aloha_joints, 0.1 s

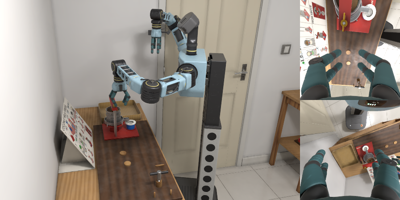R joints 152 44 -99 113 -35 103 163, 281 -131 526, 0 0 -100, 0 100 0, 112, tips 19 -66 131, 19 66 131, -19 66 131, -19 -66 131. L joints 88 59 -78 111 -88 99 -102, 448 235 293, 1 -1 -100, -90 -43 0, 39, tips 19 27 131, 19 -28 131, -19 -27 131, -19 28 131. Torso joints 776. Base. Camera 87 1698 967, 11 -91 -40, -99 -13 1
[1.529, 1.023, -1.365, 1.932, -1.534, 1.725, -1.786, 0.35, 0.019, 0.027, 0.131, 0.019, -0.028, 0.131, -0.019, -0.027, 0.131, -0.019, 0.028, 0.131, 2.647, 0.760, -1.723, 1.977, -0.614, 1.803, 2.846, 1.00, 0.019, -0.066, 0.131, 0.019, 0.066, 0.131, -0.019, 0.066, 0.131, -0.019, -0.066, 0.131, 0.776, 0.000, 0.000, 0.000]

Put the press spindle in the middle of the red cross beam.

[1.456, 1.295, -1.374, 2.111, -1.553, 1.661, -1.637, 0.35, 0.019, 0.027, 0.131, 0.019, -0.028, 0.131, -0.019, -0.028, 0.130, -0.019, 0.028, 0.131, 2.647, 0.760, -1.723, 1.977, -0.615, 1.804, 2.846, 1.00, 0.019, -0.066, 0.131, 0.019, 0.066, 0.131, -0.019, 0.066, 0.131, -0.019, -0.066, 0.131, 0.776, 0.000, 0.000, 0.000]
